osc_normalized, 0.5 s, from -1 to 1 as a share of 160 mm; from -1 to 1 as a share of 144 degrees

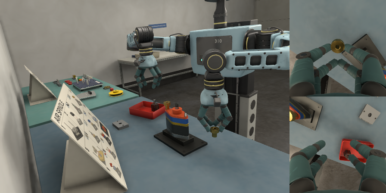R 442 -119 1062, 0 0 -100, 33 -95 0, 50, tips 18 -33 131, 19 33 131, -19 33 131, -19 -33 131. L 465 231 968, 0 0 -100, 63 -77 0, 22, tips 19 19 130, 19 -19 130, -19 -6 127, -19 7 127. Base. Camera 1025 597 1297, -58 -76 -30, -77 63 -11

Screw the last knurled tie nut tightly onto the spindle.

[0.000, 0.000, 0.000, 0.000, 0.000, 0.000, 0.09, 0.000, 0.000, 0.000, 0.000, 0.000, 0.000, 0.000, 0.000, 0.000, 0.000, 0.000, 0.000, 0.021, -0.504, 0.311, 0.000, 0.000, 0.000, 0.87, 0.000, 0.000, 0.000, 0.000, 0.000, 0.000, 0.000, 0.000, 0.000, 0.000, 0.000, 0.000, 0.000, 0.000, 0.000]
